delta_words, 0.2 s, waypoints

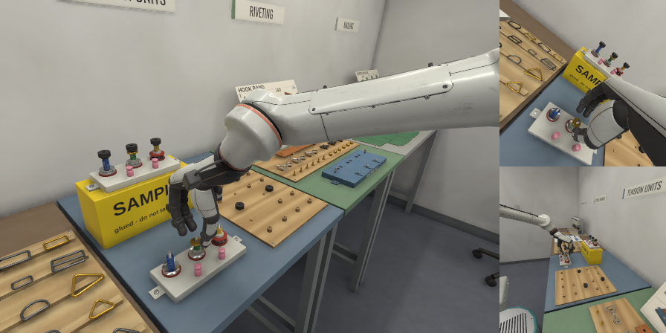R -95 370 463, -1 100 1, -74 -1 67, 36, tips 21 38 177, 34 95 178, 9 95 178, -14 56 92, -30 55 84. Camera 441, 2 42 91, 100 -5 0

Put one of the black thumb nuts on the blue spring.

R right 9 up 19 away 21 tipaway 0 open 1t500500500i500499500m500500500r500501502l500500500
